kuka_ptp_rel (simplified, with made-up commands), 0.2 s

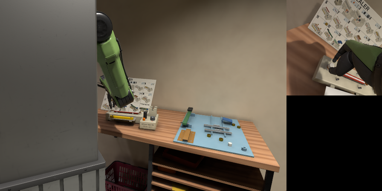R joints 15 27 90 -79 45, 540 -401 915, 0 0 -100, 69 -73 0, 10, tips 15 29 124, 15 65 126, 7 44 72, -10 40 64. Torso joints 804. Base. Camera -589 0 1235, 85 -48 -20, -49 -87 4

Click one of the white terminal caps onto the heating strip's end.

PTP_REL {A1 0.00, A2 0.06, A3 0.15, A4 -0.10, A5 0.01}
GRIP(10.1)
SET_middle({middle_x 0.1, middle_y -0.1, middle_z 1.2})
SET_ring({ring_x 0.0, ring_y -0.5, ring_z 1.3})
